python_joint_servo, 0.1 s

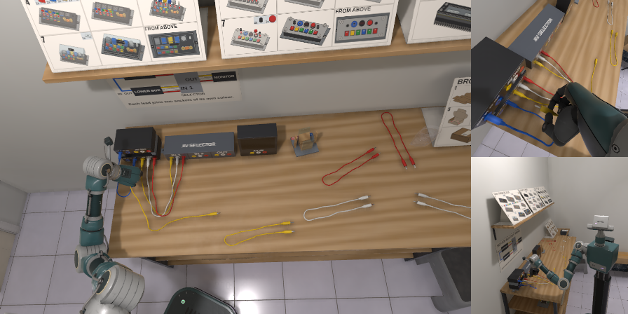R joints 46 -2 59 108 -59 -110 75, 382 -500 116, 46 0 -89, -81 -40 -42, 0, tips 18 35 106, 19 56 107, 6 45 63, -10 42 56, -22 42 51. Torso joints 745. Base. Camera -307 -300 1276, 25 -34 -91, -90 -42 -10
arm.servo_j([0.806, -0.027, 1.031, 1.888, -1.023, -1.924, 1.303])
arm.gripper.move(0.000)
arm.move_thumb(0.018, 0.035, 0.106)
arm.move_index(0.019, 0.056, 0.107)
arm.move_middle(0.006, 0.045, 0.063)
arm.move_ring(-0.010, 0.042, 0.056)
arm.move_little(-0.022, 0.042, 0.051)
torso.move(0.745)
base.move(0.000, 0.000, 0.000)

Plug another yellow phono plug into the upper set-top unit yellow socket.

arm.servo_j([0.830, -0.023, 1.057, 1.861, -1.036, -1.893, 1.296])
arm.move_thumb(0.018, 0.047, 0.100)
arm.move_index(0.021, 0.045, 0.101)
arm.move_middle(0.007, 0.044, 0.063)
arm.move_ring(-0.011, 0.042, 0.056)
arm.move_little(-0.021, 0.041, 0.051)
